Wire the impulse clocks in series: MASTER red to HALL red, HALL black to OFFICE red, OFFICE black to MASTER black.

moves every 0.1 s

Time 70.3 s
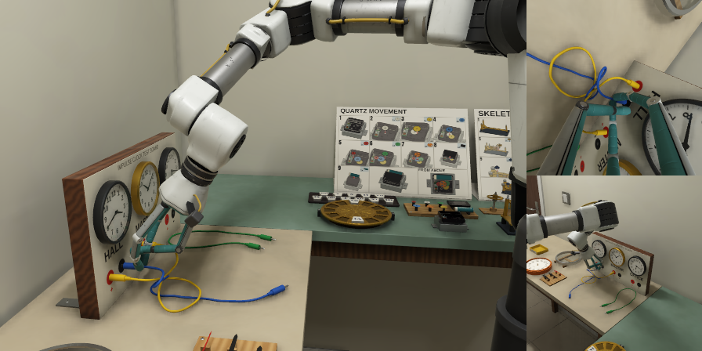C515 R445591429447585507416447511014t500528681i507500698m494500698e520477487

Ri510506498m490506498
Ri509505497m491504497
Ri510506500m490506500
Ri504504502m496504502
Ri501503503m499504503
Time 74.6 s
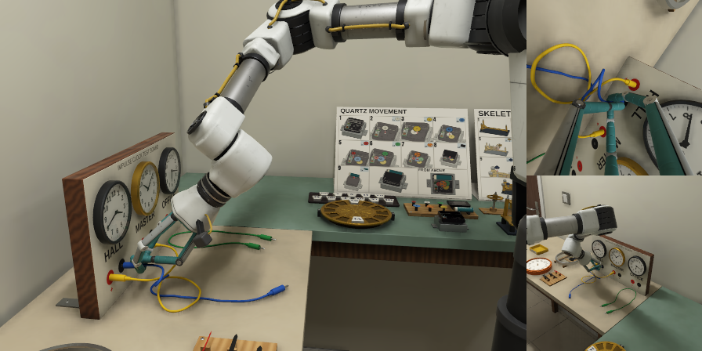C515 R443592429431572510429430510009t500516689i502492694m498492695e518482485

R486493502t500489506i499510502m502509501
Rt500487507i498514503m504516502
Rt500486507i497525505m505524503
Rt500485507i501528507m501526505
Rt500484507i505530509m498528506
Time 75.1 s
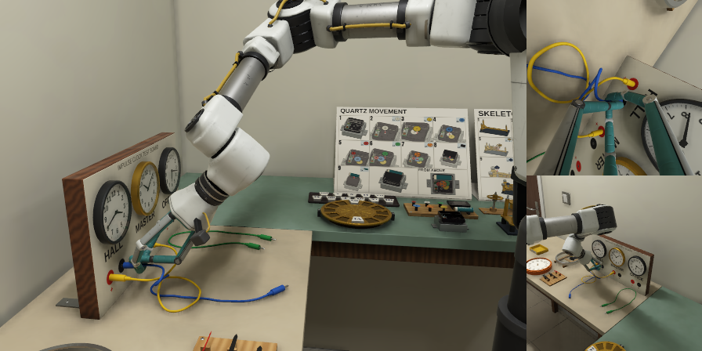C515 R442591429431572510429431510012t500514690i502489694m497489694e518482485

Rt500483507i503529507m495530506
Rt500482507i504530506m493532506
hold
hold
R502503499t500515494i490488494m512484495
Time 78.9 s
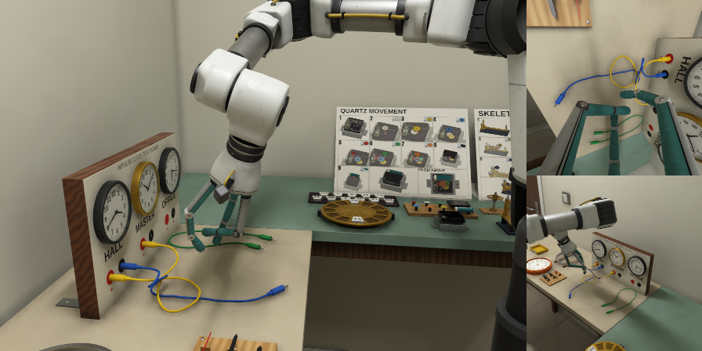C515 R480581426472592528436460566032t500528681i517510699m483510700e518475485

R531502496499539498500
R530503496500538499500
R528504497500538500500
R527505498500539500500e496514492
R525506499501539500500e497512495
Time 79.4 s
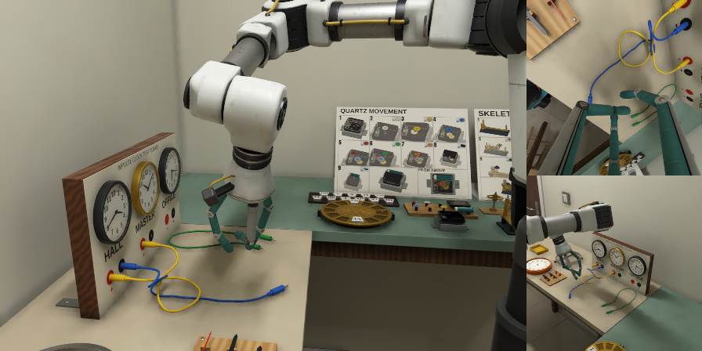C515 R492583426491592537478462590032t500528681i517510699m483510700e515481480

R522507499501539500500
R520507499502538500500
R518508499503538500500
R516508499504538499500
R514508500505538499500
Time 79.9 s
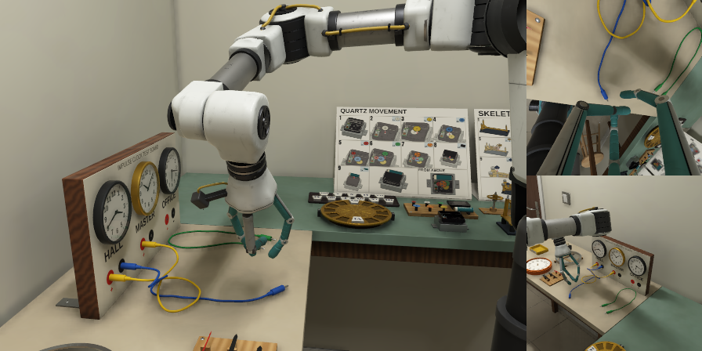C515 R501586426512591540526458587032t500528681i517510699m483510700e515487477

R511508500505538498500
R508508501504538498500
R505508502503536498500
R503507502502532499500
R501505502501525499500
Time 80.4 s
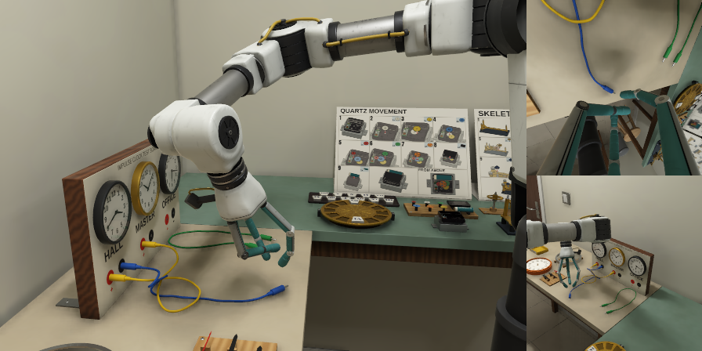C515 R505589427533589533562454563032t500528681i517510699m483510700e516494478

R501503501501517500500
R500501500500510500500
hold
hold
hold
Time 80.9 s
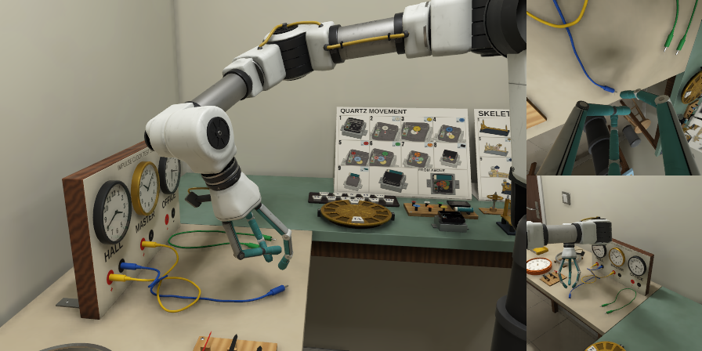C515 R505590427537588529569453555032t500528681i517510699m483510700e517495480

R499505496
R497513494
R495522492501500500500
R495528492501501500500
R496529494
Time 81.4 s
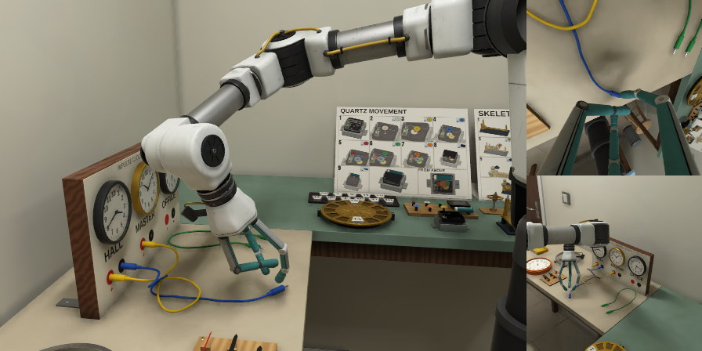C515 R503597425537588529569453554032t500528681i517510699m483510700e516499477

R498526496
R500520498
R500513499
R501507499
hold
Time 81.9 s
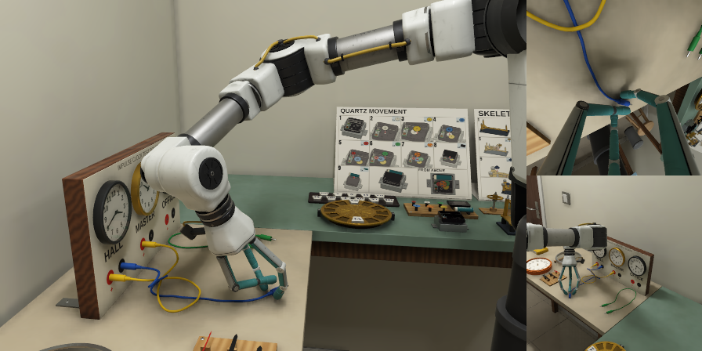C515 R503604424537588529570453554032t500528681i517510699m483510700e516503474

hold
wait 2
Ri486492498m514492498
hold
Ri488494499m513493499
Ri488493498m513492498
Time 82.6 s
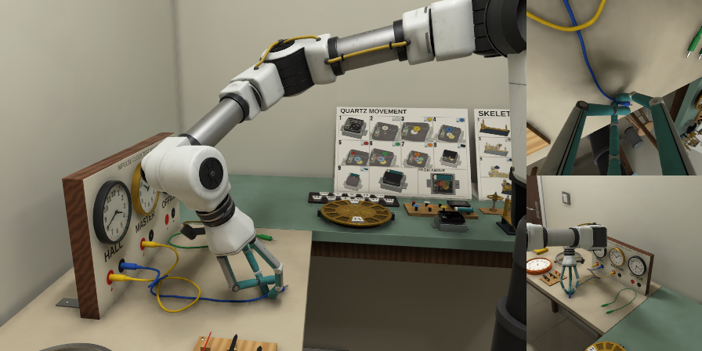C515 R503604424537588529570453554018t500528681i508504699m492505699e516503474

Ri485492497m515491497
Ri483491495m517489494
Ri480491492m520488491
Ri479492491m520490491
Ri479494491m520492491
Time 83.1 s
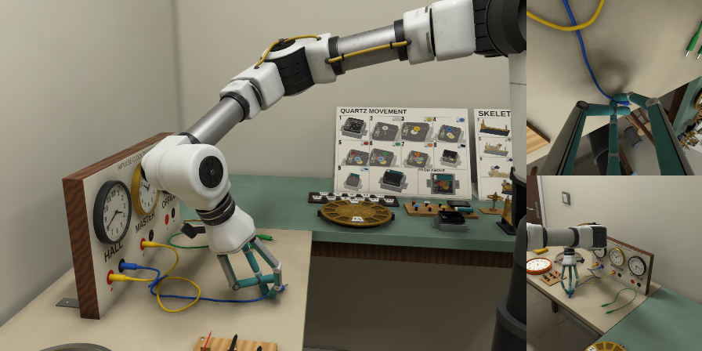C515 R503603424537588529570453554015t500528681i506502700m493502700e516503474

Ri479495491m520493491
Ri479497491m520494491
Ri479498491m521495491
Ri479499492m522496491
Ri479499491m524496490
R501501499i478499491m525495490
R501496499
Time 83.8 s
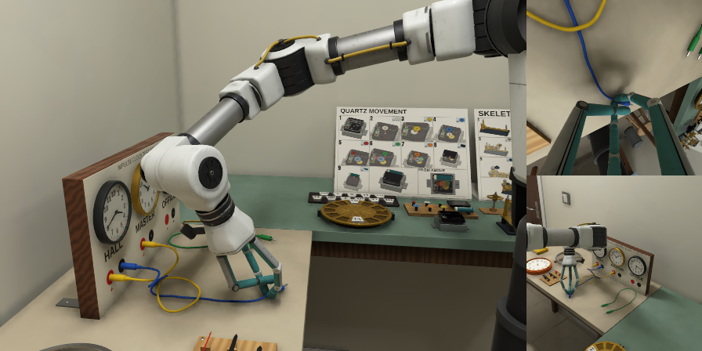C515 R502603424537588529570453554015t500528681i506503699m494504700e515503474

R501488500
R501474500
R501462499
R502461499
R501466499
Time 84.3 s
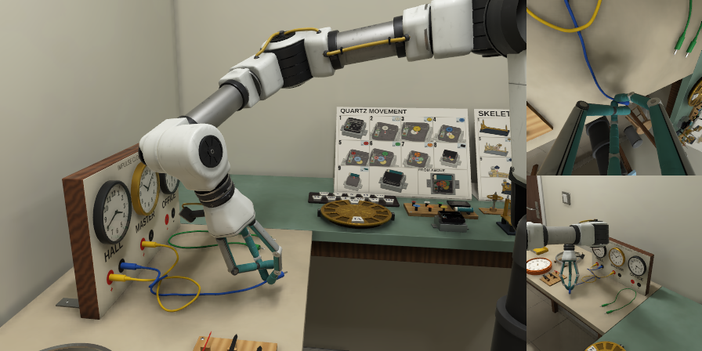C515 R502594424537588529570453554015t500528681i506503699m494504700e515498477

R501478499
hold
hold
hold
hold
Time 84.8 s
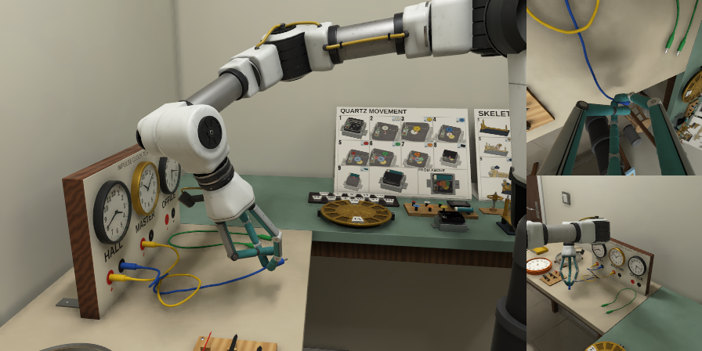C515 R502589424537588529570453554015t500528681i506503699m494504700e515496477

hold
R502498501500497500500
R502497502500493500500e499493500
R502495506500487500500
R502493510500480500500
R502491515500474500500
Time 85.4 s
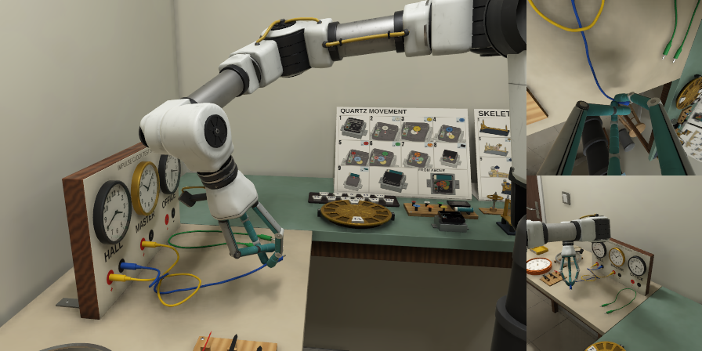C515 R502588426534588532565453560015t500528681i506503699m494504700e515493477

R502491520500469500500
R501490523500466500500
R500490525501464500500
R499491527501464500500
R499491529501464500500
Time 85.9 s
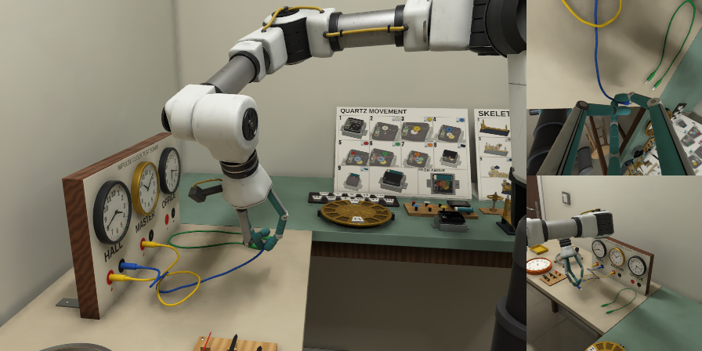C515 R501585436515588544529453583015t500528681i506503699m494504700e517487482

R498492530500465500500
R497493531500465500500
R495493532500464500500
R494494533501464500500
R493495533501464500500
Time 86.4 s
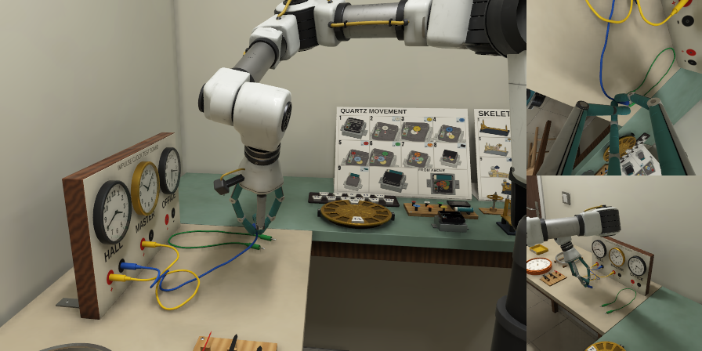C515 R498582450492588546486453587015t500528681i506503699m494504700e524480494

R491496534500465500500e532482539
R489497534500465500500
R487497535500465500500
R486499534500464500500
R484500534501464500500
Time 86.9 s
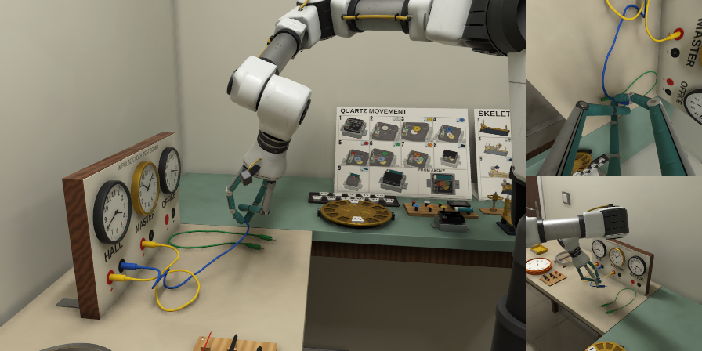C515 R492582463472589537447454571015t500528681i506503699m494504700e538474509

R482501533500464500500e556506543
R479502533501464500500e559510542
R473505534500465500500e556514536
R467507536500466501500e550515529
R459510535500470501500e534516519
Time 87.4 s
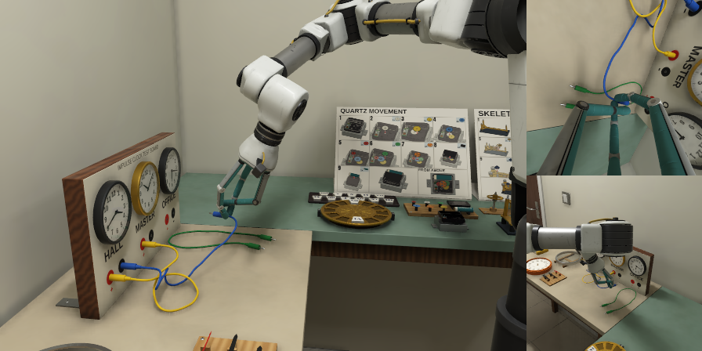C515 R481584475459589520420454539015t500528681i506503699m494504700e558477524

R455513533501474501500e519513510
R455514527501481501500e501509501
R459513520e489506495
R468510512500494501500e486504494
R479507507
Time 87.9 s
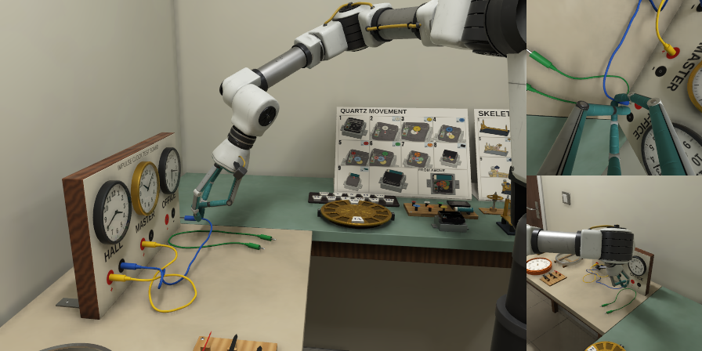C515 R464589485455589509413454518015t500528681i506503699m494504700e559480524

R489503503
hold
hold
R500499499
hold
hold
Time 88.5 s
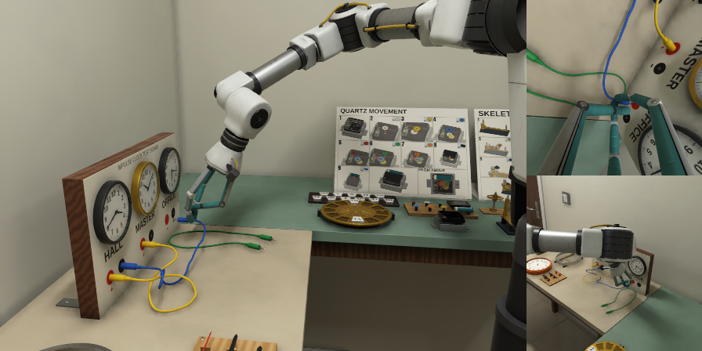C515 R461591486454588509413453517015t500528681i506503699m494504700e557480524

R500499499500499501500
R498499499
R495500500500498501500
R493500501501498502500
R493500501
